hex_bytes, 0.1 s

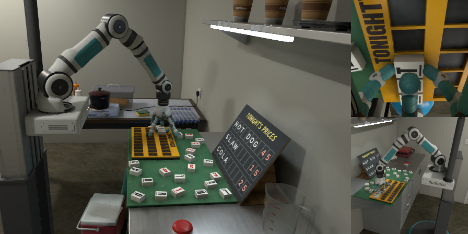R -44 603 1532, 0 100 0, -67 0 74, 96, tips 0 -119 127, 111 -36 129, 16 23 146, 13 -17 93, -28 -9 147. Base. Camera 653, 2 32 95, 100 -5 0

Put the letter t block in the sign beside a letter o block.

8008008008008008005CC80080080080080080081981E8068008008007FA7F27FB800800800
